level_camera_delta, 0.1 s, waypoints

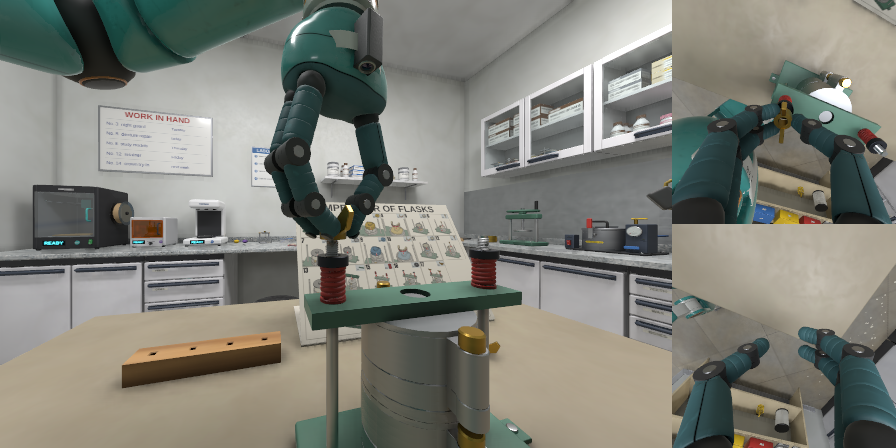R 453 85 224, 0 100 0, 74 0 67, 32, tips 0 -25 145, 12 24 146, -12 24 147. L -1 -4 177, -3 100 -2, 82 3 57, 10, tips 0 15 145, 12 -12 146, -12 -12 146. Base. Head 21 0. Camera 213, 0 0 100, 100 0 0

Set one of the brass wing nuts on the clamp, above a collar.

R499500500500501499501t500499500i500500500m500500500 L500503500501500500490t500489496i500509497m500509497 B500500500 E497501
